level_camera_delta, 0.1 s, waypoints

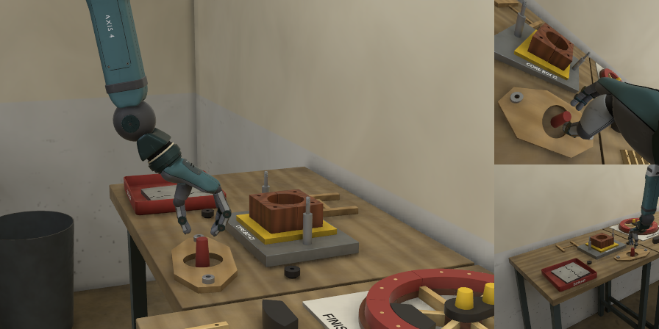R -88 433 1235, 0 100 0, 100 0 -4, 36, tips 15 21 124, 24 72 126, 7 73 125. Base. Camera 1361, 0 24 97, 100 0 0

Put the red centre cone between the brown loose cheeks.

R498524500500499500501t500500500i500500500m500500500 B499500500
